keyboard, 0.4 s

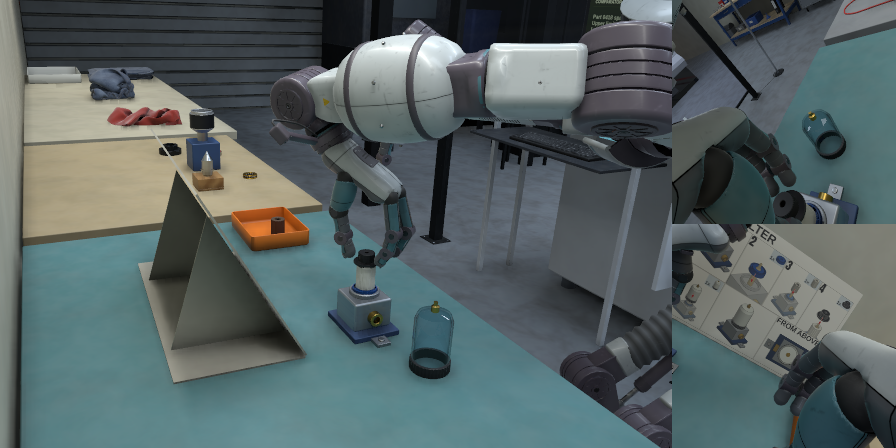R 62 298 1144, -1 100 0, -95 -1 -32, 47, tips 22 25 153, 34 92 155, 9 91 155. L 61 359 876, 0 100 0, -94 0 33, 34, tips 22 -30 153, 34 -84 155, 9 -84 154. Camera 1293, 1 34 94, 100 -4 0

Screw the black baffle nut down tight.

L> d2 q36 x2 thumb 0 -1 0 index 0 1 1
